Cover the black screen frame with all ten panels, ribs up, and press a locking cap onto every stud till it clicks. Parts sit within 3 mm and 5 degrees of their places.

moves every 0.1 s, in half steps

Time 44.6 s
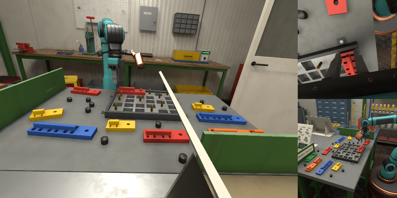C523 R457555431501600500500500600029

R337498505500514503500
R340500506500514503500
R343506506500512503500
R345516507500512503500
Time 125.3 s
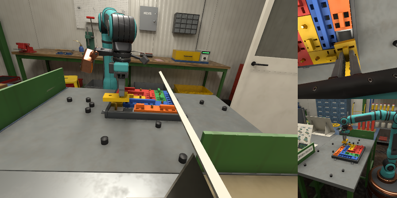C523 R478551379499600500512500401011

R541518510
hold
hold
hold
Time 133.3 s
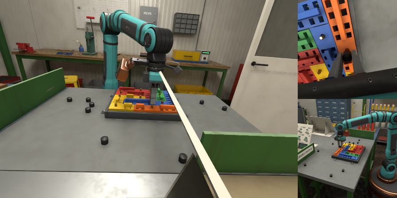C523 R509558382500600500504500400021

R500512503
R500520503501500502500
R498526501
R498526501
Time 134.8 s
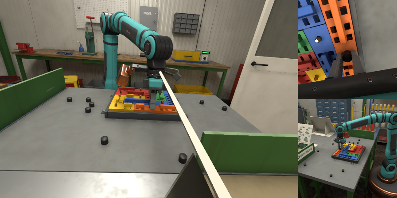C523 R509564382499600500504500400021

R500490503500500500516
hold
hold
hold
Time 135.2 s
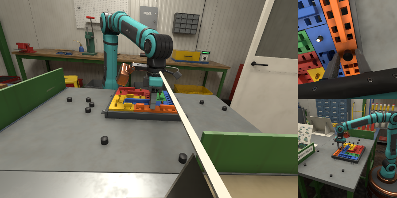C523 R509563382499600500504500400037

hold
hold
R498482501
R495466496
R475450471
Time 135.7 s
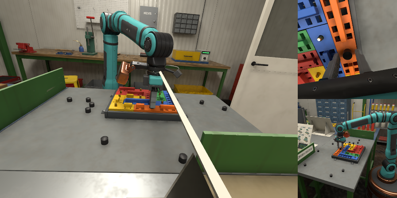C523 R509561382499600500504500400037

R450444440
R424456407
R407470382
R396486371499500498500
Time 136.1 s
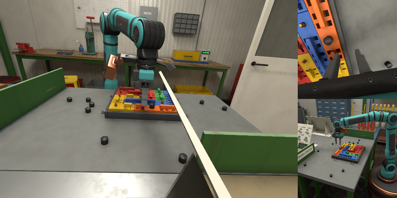C523 R500554371499600501505501400037

R391494364
R387498362
R388504364
R396526375
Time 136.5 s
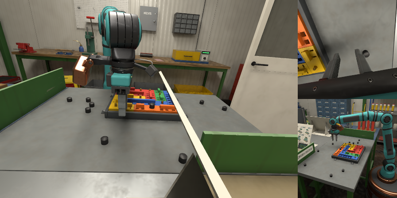C523 R482554348500600500505500400037

R411546392
R438558426
R465556458
R487540485
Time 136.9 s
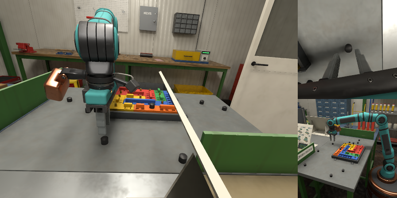C523 R473562336500600500505500400037

hold
hold
hold
hold
hold
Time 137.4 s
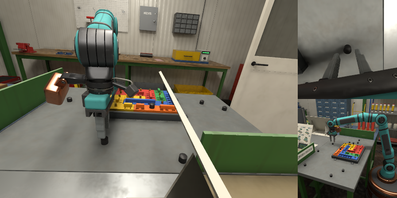C523 R473564336500600500505500400037

R501512502
R501524502
R500540500
R500546500
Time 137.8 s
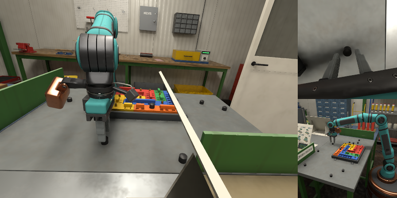C523 R473567336500600500505500400037

R500540503
R500530503
hold
hold
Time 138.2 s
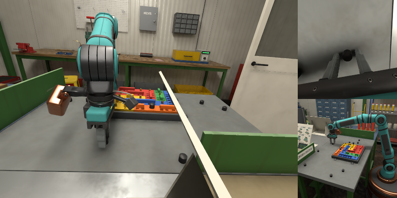C523 R473573336500600500505500400037

hold
R501498502500500500463
hold
hold
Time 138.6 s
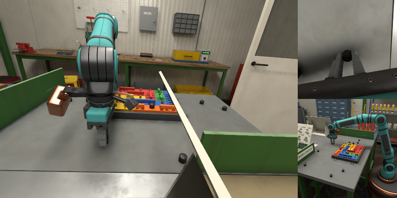C523 R473573335500600500505500400021

hold
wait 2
R500480503
R500460503
R499420513
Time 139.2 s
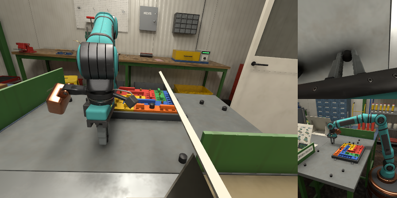C523 R473570336500600500505500400021

R499390530
R499388572
R497406617
R496442653
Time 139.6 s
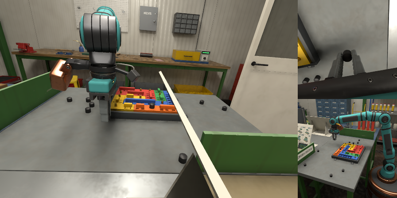C523 R473555346500600500505500400021

R495470673
R495494676
R496510667
R496522633
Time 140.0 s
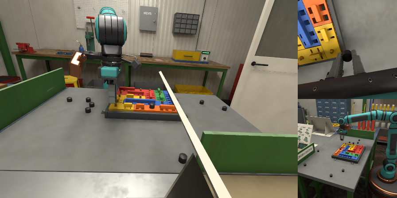C523 R472554371500600499504499400021

R497530593
R498524553
R500516524
hold
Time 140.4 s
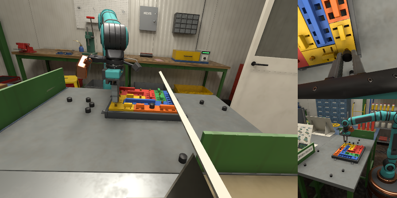C523 R472558380500600500505500400021

hold
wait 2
R497504502
R497512502500500503500
R497520502
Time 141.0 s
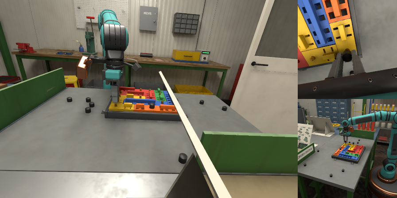C523 R472559380500600500505500400021

R498526501
R498526501
R498526501
R500524503
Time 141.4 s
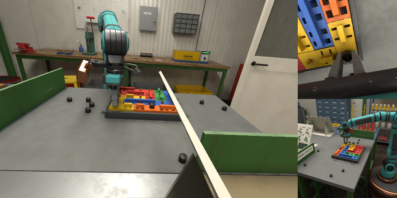C523 R471563380499600500505500400021

R500522503
R500518503
hold
R500506503
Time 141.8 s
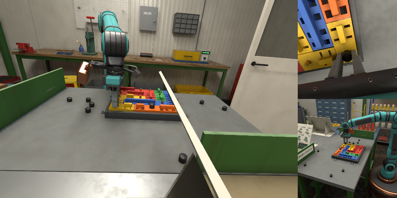C523 R471564380499600499505499400021

R500492503
R500490503
hold
R500488503
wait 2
R500488503500500500516
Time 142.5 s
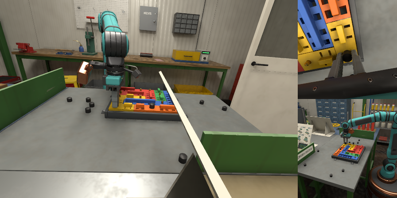C523 R471564380499600500505500400021

hold
hold
hold
hold
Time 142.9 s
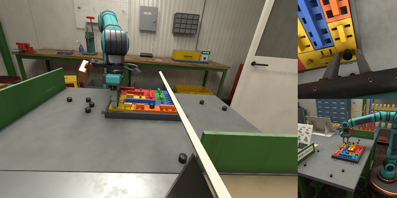C523 R471562380499600500505500400037

hold
hold
R500484503
R494470502
R465452503
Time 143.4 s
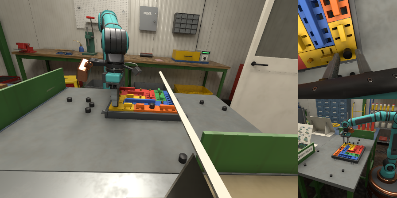C523 R471560380499600500505500400037

R430444501
R387456504499500498500
R363478504
R360514504
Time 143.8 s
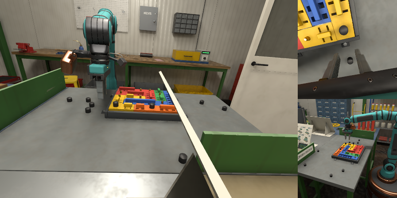C523 R456555380500600500505500400037

R377542504
R415556504500500500500
R452556502
R480540502
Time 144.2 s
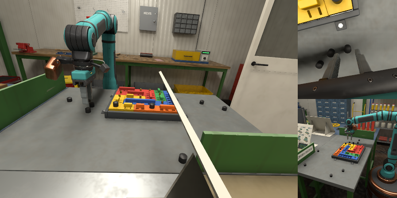C523 R443562380500600500505500400037

hold
hold
hold
hold
R500512503
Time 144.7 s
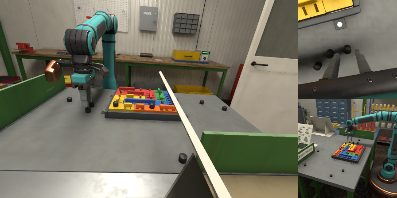C523 R442564380500600500505500400037

R500526503
R500540503
R500546503
R500538503
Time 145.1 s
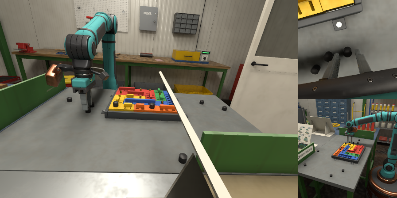C523 R442569381500600500505500400037

R501528502
hold
hold
hold
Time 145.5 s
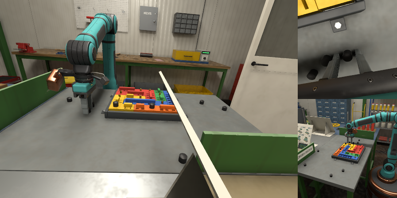C523 R442573381500600500505500400037

R500498503500500500463
hold
hold
hold
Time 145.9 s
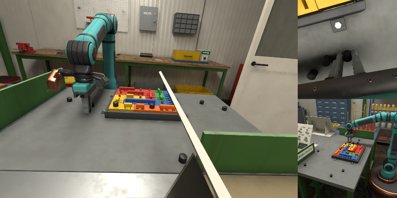C523 R442573381500600500505500400021

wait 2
R500484500
R501466502
R503430505
R512402514
